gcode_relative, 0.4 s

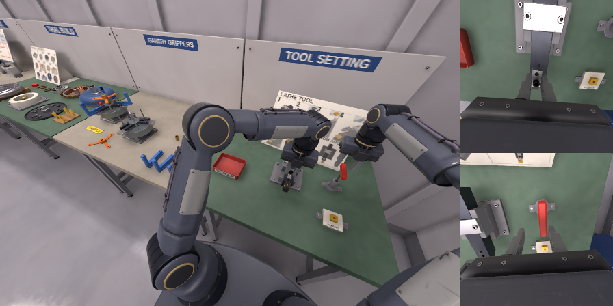R 576 -219 159, 0 0 -100, 0 -100 0, 44. L 476 -35 141, 0 0 -100, 0 -100 0, 17. Base. Camera 47 32 627, 63 29 -72, 41 -91 0

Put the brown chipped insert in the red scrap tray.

T1 G91 G1 X-49.7 Y70.1 Z-0.1 A0.0 B0.0 C0.0 S41.2
T2 G91 G1 X-12.0 Y80.7 Z20.0 A0.0 B0.0 C0.0 S0.0
